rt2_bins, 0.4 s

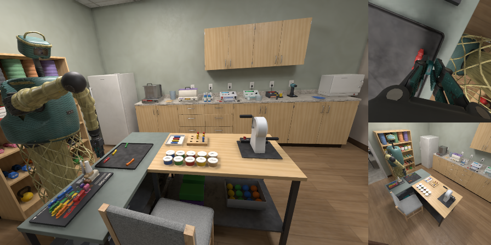R 401 -34 64, 0 0 -100, -100 -4 0, 15. Base. Camera 1313 -1060 712, -16 93 -33, 99 15 -6

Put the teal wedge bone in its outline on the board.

0 131 114 184 127 128 126 239 128 128 128
